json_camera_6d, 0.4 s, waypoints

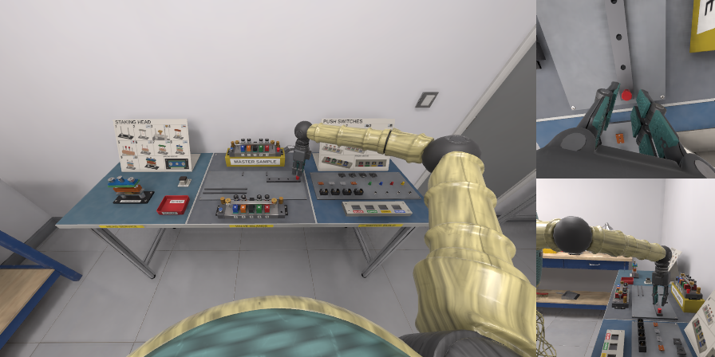R 160 -42 955, 0 74 67, 41 -61 68, 30. Head -10 42. Camera 683, 0 -74 -67
{"arm": {"position": [0.160, -0.042, 0.955], "rotation": [-0.913, -0.277, 0.299, 0.407, -0.614, 0.676], "gripper": 0.030}, "head": [-0.169, 0.733]}

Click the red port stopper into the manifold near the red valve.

{"arm": {"position": [0.164, -0.032, 0.968], "rotation": [-0.907, -0.282, 0.312, 0.421, -0.613, 0.669], "gripper": 0.030}, "head": [-0.169, 0.733]}
